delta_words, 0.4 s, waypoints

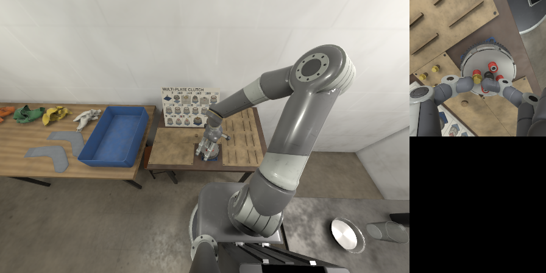R 52 761 443, 0 100 0, -59 0 -81, 13, tips 0 -19 158, 30 125 157, 0 17 160, -30 125 157. Camera 874, 0 84 55, 100 0 0

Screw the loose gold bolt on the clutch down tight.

R right 0 tipaway 0 close 11t500502500i500500500m500491500r500500500
